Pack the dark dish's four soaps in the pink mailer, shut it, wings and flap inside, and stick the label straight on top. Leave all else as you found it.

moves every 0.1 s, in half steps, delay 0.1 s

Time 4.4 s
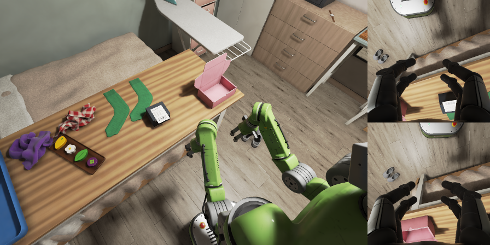C558 R589724371496599509408500461053t518465647i518534647m482534647r482465647e629691306 L529724347497599510403500475054t518535647i518465647m482465647r482535647e544692271

R485500487 L495498494501470498500
R490498490 L496498495501478498500
hold
hold
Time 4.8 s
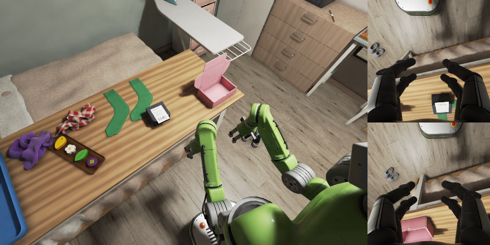C558 R586724370496599509408500461053t518465647i518534647m482534647r482465647e629691305 L529724346497599510408501462054t518535647i518465647m482465647r482535647e544692270

L501500498
hold
B501503500
B502509499
B503516499
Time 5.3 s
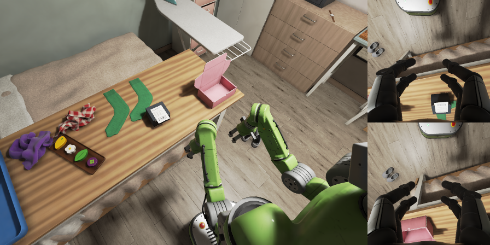C558 R586724370496599509408500461053t518465647i518534647m482534647r482465647e629691305 L528723346496599510408500461054t518535647i518465647m482465647r482535647e544692270

L493500495500500500500 B505522499
B507528498
B508534497
L498500499 B509539497
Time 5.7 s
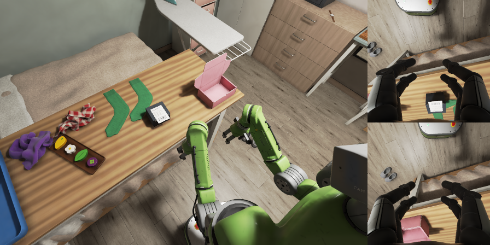C558 R576724368496599509408500462053t518465647i518534647m482534647r482465647e620691304 L518724344496599510408500462054t518535647i518465647m482465647r482535647e534692269

B510544498
B511549497
B512553496
B514557496
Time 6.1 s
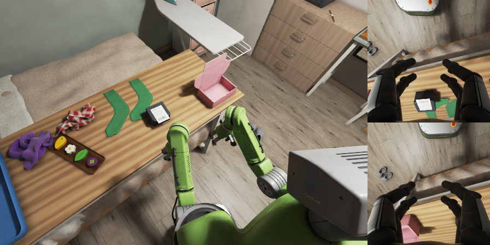C558 R557724365496599509407500463053t518465647i518534647m482534647r482465647e601691300 L499724342496599510407500463054t518535647i518465647m482465647r482535647e516692266

B514560496
B514562496
B515565496
B516566496
